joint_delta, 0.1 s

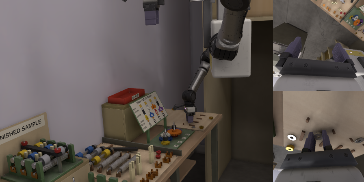R joints 5 70 -66 108 38 -47 36, 215 -411 25, 0 0 -100, 30 -95 0, 23. L joints 12 125 12 104 130 -103 19, 327 462 729, 0 0 -100, 0 -100 0, 94. Torso joints 499. Base. Camera 173 1678 756, 18 -95 -23, -98 -17 -7

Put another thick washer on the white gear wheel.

R512531514575512452521477 L500500500499500500499500 B500500500
